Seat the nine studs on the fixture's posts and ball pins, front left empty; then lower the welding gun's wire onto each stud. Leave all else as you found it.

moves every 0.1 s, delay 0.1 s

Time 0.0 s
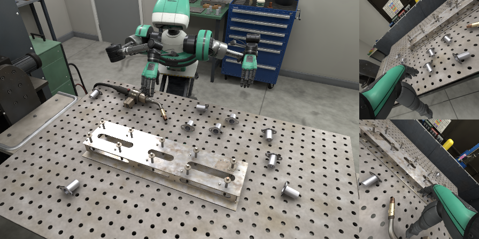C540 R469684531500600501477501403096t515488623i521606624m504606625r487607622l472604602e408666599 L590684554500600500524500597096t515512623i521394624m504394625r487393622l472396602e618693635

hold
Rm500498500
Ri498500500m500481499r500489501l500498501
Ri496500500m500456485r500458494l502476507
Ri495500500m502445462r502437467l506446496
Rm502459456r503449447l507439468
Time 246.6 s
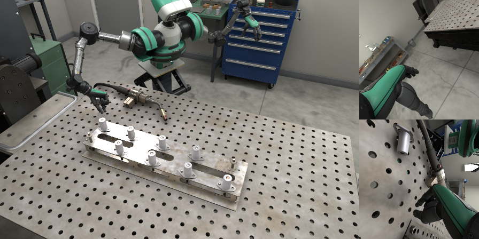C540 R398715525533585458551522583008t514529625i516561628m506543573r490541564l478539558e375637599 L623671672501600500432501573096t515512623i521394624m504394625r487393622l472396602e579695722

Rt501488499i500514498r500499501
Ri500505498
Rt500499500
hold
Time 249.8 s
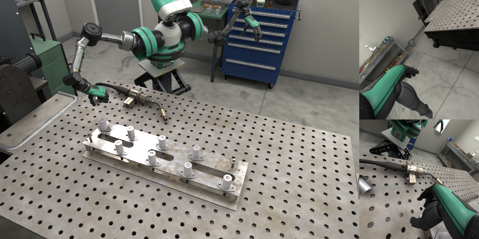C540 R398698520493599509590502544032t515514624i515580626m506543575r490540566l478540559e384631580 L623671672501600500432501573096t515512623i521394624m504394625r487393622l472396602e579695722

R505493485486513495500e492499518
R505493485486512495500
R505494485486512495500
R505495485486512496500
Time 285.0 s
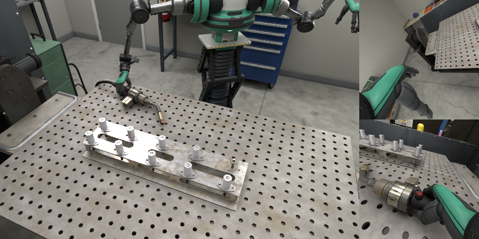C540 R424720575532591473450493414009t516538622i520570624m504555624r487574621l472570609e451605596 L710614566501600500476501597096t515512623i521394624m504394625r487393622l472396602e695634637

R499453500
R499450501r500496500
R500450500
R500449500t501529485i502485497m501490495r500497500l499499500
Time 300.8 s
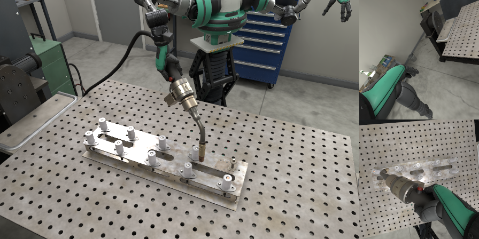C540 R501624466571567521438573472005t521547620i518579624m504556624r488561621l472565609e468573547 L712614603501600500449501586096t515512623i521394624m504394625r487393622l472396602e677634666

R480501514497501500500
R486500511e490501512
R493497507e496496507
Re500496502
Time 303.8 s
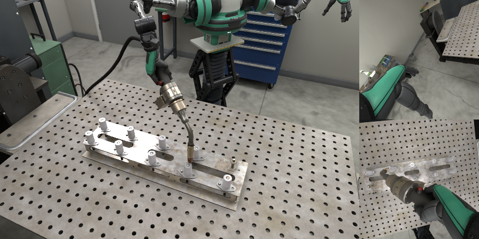C540 R492631470571567520438574472005t521547620i518579624m504556624r488561621l472565609e460581553 L712614603501600500449501586096t515512623i521394624m504394625r487393622l472396602e677634666

R501494501
R501491501
R500486502
R494481505498501501500
R484477510497502501500
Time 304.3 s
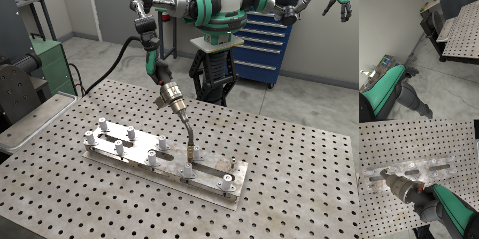C540 R492630470571567520438574472005t521547620i518579624m504556624r488561621l472565609e460580553 L712614603501600500449501586096t515512623i521394624m504394625r487393622l472396602e677634666

R472478517497503501500
R462482524497504501500e491481527
R455488528497504501500e491481530
R454492528497504501500e492484530
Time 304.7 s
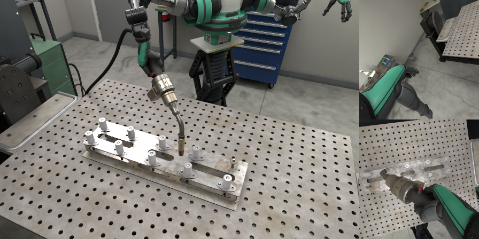C540 R483624476572567517437574474005t521547620i518579624m504556624r488561621l472565609e458576561 L712614603501600500449500586096t515512623i521394624m504394625r487393622l472396602e677634666

R458496525497503500500e494489525
R466499521497503501500e495493520
R475500516
R483499512498502501500
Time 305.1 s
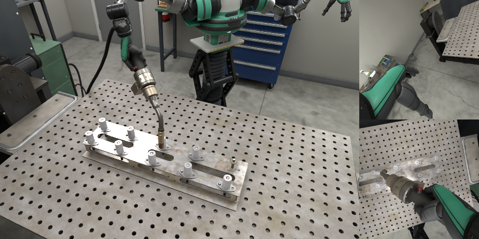C540 R465624486573567513437574476005t521547620i518579624m504556624r488561621l472565609e455571571 L712614603501600500449501586096t515512623i521394624m504394625r487393622l472396602e677634666

R490498508
R496496504
hold
hold
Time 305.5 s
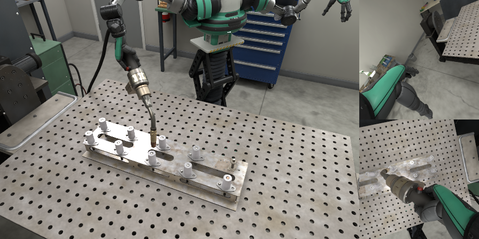C540 R459626489573567512437574478005t521547620i518579624m504556624r488561621l472565609e454571574 L712614603501600500449501586096t515512623i521394624m504394625r487393622l472396602e677634666

hold
hold
hold
hold
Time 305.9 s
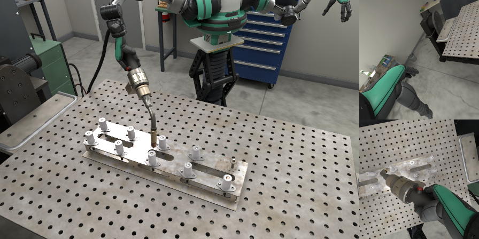C540 R460626489573567513437574477005t521547620i518579624m504556624r488561621l472565609e454571574 L712614603501600500449501586096t515512623i521394624m504394625r487393622l472396602e677634666

hold
hold
hold
hold
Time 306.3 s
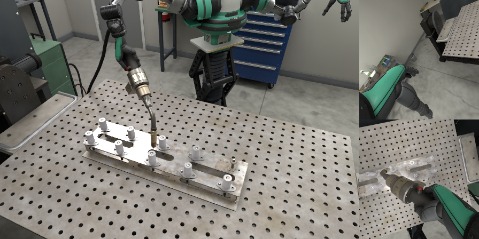C540 R460626489573567513437574477005t521547620i518579624m504556624r488561621l472565609e454571574 L712614603501600500449501586096t515512623i521394624m504394625r487393622l472396602e677634666

hold
hold
hold
R500499501
R499504501
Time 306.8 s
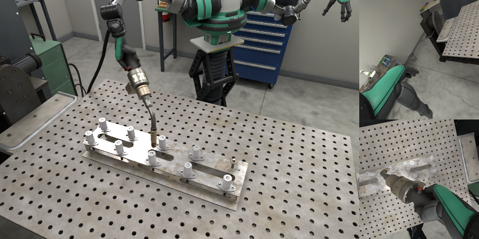C540 R460626489573567513437574477005t521547620i518579624m504556624r488561621l472565609e454571574 L712614603501600500449501586096t515512623i521394624m504394625r487393622l472396602e677634666

R499506501
R500504501
R500501501
R500499501
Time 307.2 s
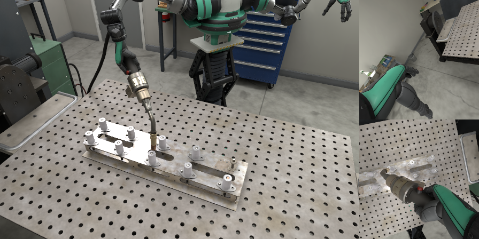C540 R459630489573567513437574477005t521547620i518579624m504556624r488561621l472565609e454573573 L712614603501600500449501586096t515512623i521394624m504394625r487393622l472396602e677634666

hold
R501495502
hold
hold
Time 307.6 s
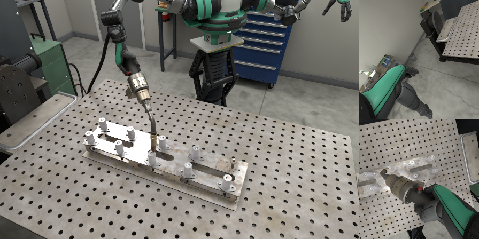C540 R459631489573567512437574477005t521547620i518579624m504556624r488561621l472565609e454573573 L712614603501600500449501586096t515512623i521394624m504394625r487393622l472396602e677634666

hold
hold
R501495502
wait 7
R500490501
R499484502
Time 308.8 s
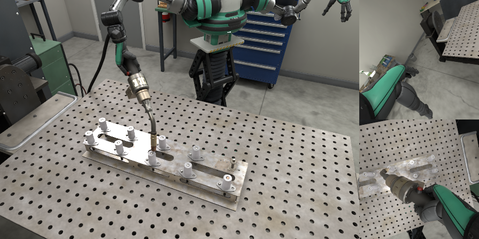C540 R459632489573567512437574477005t521547620i518579624m504556624r488561621l472565609e453573574 L712614603501600500449501586096t515512623i521394624m504394625r487393622l472396602e677634666

R492479507498502501500
R482477513497503501500
R470479520498505502500
R462482525498506501500
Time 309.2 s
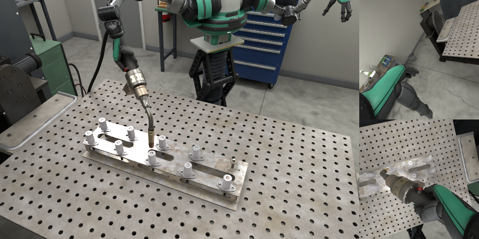C540 R454626492574567511436574478005t521547620i518579624m504556624r488561621l472565609e453571577 L712614602501600500449500586096t515512623i521394624m504394625r487393622l472396602e677634666

R458488527498506501500
R459492526498506501500
R465497523498506501500
R472499519498505501500
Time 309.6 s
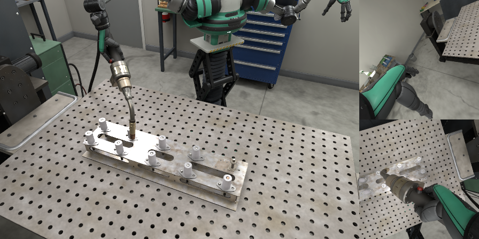C540 R439623501574567505435574483005t521547620i518579624m504556624r488561621l472565609e453571582 L712614603501600500449501586096t515512623i521394624m504394625r487393622l472396602e677634666

R480500514e499498504
R487499510498502502500e499497501
R495497506
R500495503
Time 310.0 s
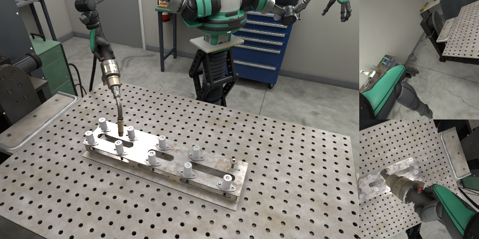C540 R429625506575566502435574486005t521547620i518579624m504556624r488561621l472565609e452571584 L712614603501600500449501586096t515512623i521394624m504394625r487393622l472396602e677634666

hold
R501494501
hold
hold
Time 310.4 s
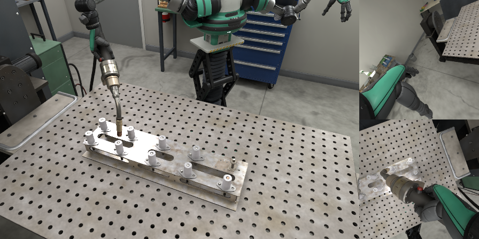C540 R429626507575567502434574486005t521547620i518579624m504556624r488561621l472565609e452571584 L712614603501600500449501586096t515512623i521394624m504394625r487393622l472396602e677634666

hold
hold
hold
hold
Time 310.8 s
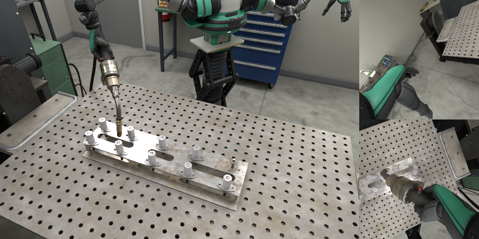C540 R429626507575567502434574486005t521547620i518579624m504556624r488561621l472565609e452571584 L712614603501600500449501586096t515512623i521394624m504394625r487393622l472396602e677634666

hold
hold
R501499501
R502504501
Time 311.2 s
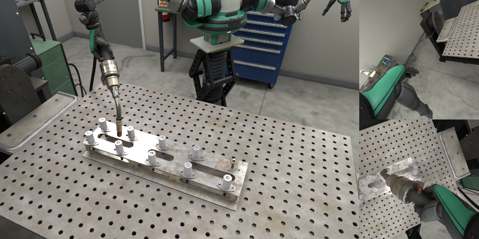C540 R429626507574567502434574486005t521547620i518579624m504556624r488561621l472565609e452571584 L712614603501600500449501586096t515512623i521394624m504394625r487393622l472396602e677634666

R502506501
R502504501
R501501501
R501499501
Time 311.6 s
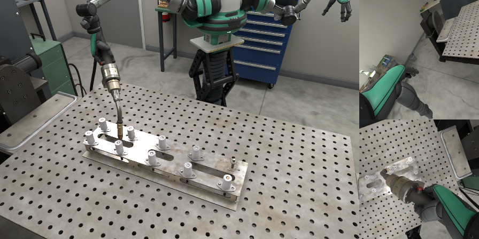C540 R429631506575567502434574486005t521547620i518579624m504556624r488561621l472565609e451573584 L712614603501600500449501586096t515512623i521394624m504394625r487393622l472396602e677634666

hold
R501495502
hold
hold
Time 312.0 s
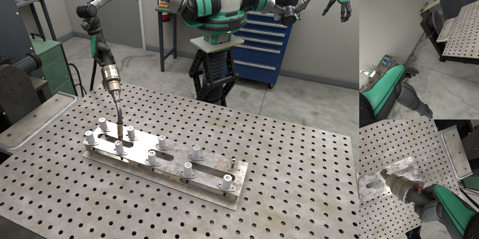C540 R429631506575567502434574486005t521547620i518579624m504556624r488561621l472565609e451573584 L712614603501600500449501586096t515512623i521394624m504394625r487393622l472396602e677634666

R501489501
R499484502
R493479506498502502500
R486478511498504502500
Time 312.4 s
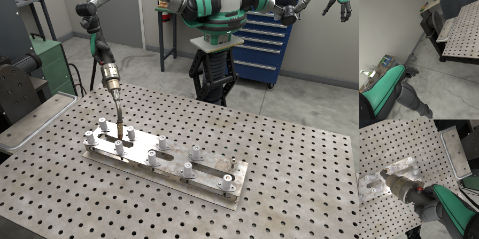C540 R429629507575567502434574486005t521547620i518579624m504556624r488561621l472565609e452573584 L712614603501600500449501586096t515512623i521394624m504394625r487393622l472396602e677634666

R476479518498506502500
R467482523498507501500
R461487526499507501500
R461492526499507502500
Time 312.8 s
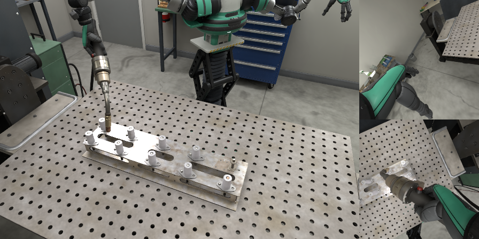C540 R416623515575567495433574492005t521547620i518579624m504556624r488561621l472565609e451573585 L712614603501600500449501586096t515512623i521394624m504394625r487393622l472396602e677634666

R467496522499507502500
R474499518498506502500
R483500513
R489499510498502502500
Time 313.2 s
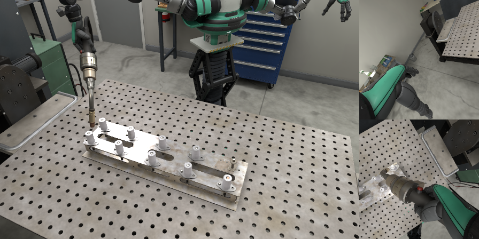C540 R403625522574567489433574497005t521548620i518579624m504556624r488561621l472565609e450577584 L712614603501600500449501586096t515512623i521394624m504394625r487393622l472396602e677634666

R496497505
R500495503499501502500
hold
hold
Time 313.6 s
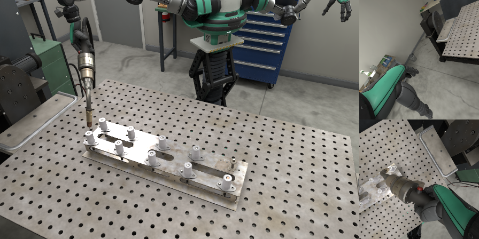C540 R402626523574567489433574497005t521547620i518579624m504556624r488561621l472565609e450578583 L712614603501600500449501586096t515512623i521394624m504394625r487393622l472396602e677634666

hold
R501494501
hold
hold
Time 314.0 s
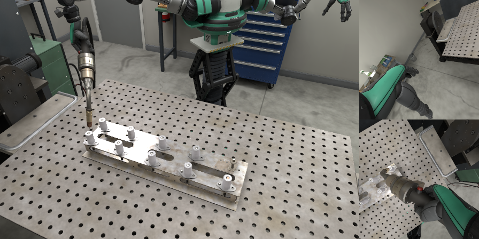C540 R402626523574567489433574498005t521547620i518579624m504556624r488561621l472565609e450578583 L712614603501600500449501586096t515512623i521394624m504394625r487393622l472396602e677634666

hold
hold
hold
hold
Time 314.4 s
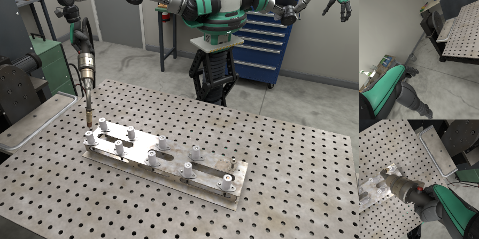C540 R402626523574567489433574498005t521547620i518579624m504556624r488561621l472565609e450578583 L712614603501600500449501586096t515512623i521394624m504394625r487393622l472396602e677634666

hold
R501498501
R502503500
R502505500
R502504501
R501501502
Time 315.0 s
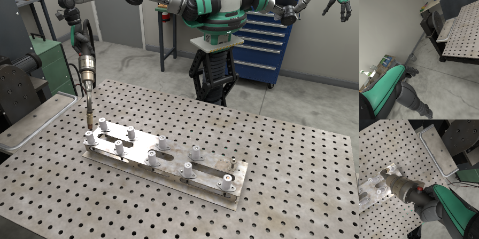C540 R402629522574567489433574498005t521547620i518579624m504556624r488561621l472565609e449579584 L712614603501600500449501586096t515512623i521394624m504394625r487393622l472396602e677634666

R501499501
R501496501
hold
hold
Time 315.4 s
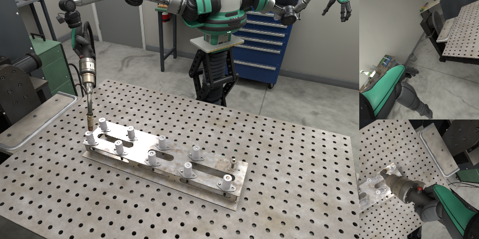C540 R402631522574567489433574498005t521547620i518579624m504556624r488561621l472565609e449580584 L712614603501600500449501586096t515512623i521394624m504394625r487393622l472396602e677634666

R501489502
R501483504
R502478511499499502500e502489507
R503476520498498502500e502486515
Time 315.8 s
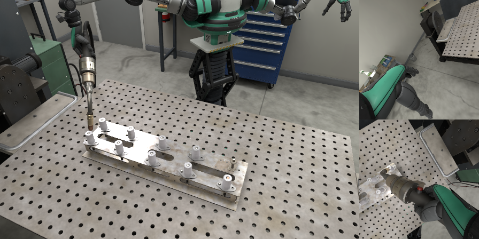C540 R402630523574567489433574498005t521547620i518579624m504556624r488561621l472565609e449579584 L712614603501600500449501586096t515512623i521394624m504394625r487393622l472396602e677634666

R505479532498496502500e502486527
R505482542498495502500e503487535
R506489543499495501500e503490535
R505495537499496501500e503494530
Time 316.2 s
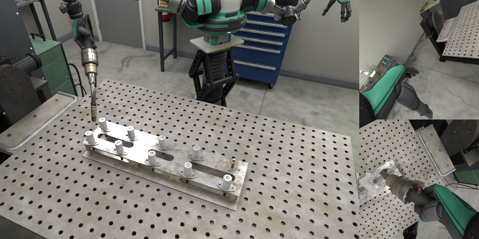C540 R404624534574567493433574494005t521547620i519579624m504556624r488561621l472565609e451574594 L712614603501600500449501586096t515512623i521394624m504394625r487393622l472396602e677634666

R504500527498497501500e502496523
R502501517498498502500e501499516
R502499508e500499508
Re500499502
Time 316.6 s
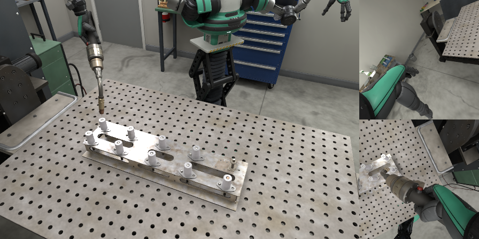C540 R405625546575567497433574490005t521548620i518579624m504556624r488561621l472565609e452573603 L712614603501600500449501586096t515512623i521394624m504394625r487393622l472396602e677634666

hold
hold
hold
hold
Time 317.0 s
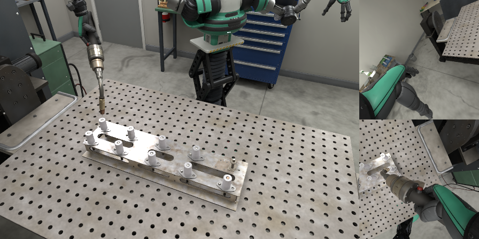C540 R405626546574567498433574490005t521548620i518579624m504556624r488561621l472565609e452573604 L712614603501600500449501586096t515512623i521394624m504394625r487393622l472396602e677634666

R502493501
hold
hold
R502493501498500501500
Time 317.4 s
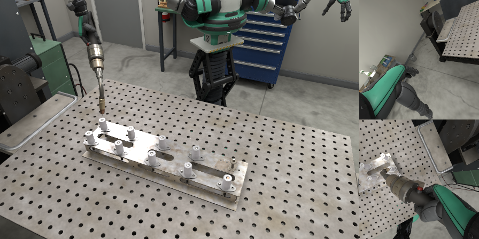C540 R405626546574567497433574490005t521548620i518579624m504556624r488561621l472565609e452573604 L712614603501600500449501586096t515512623i521394624m504394625r487393622l472396602e677634666

hold
R501494501
hold
hold
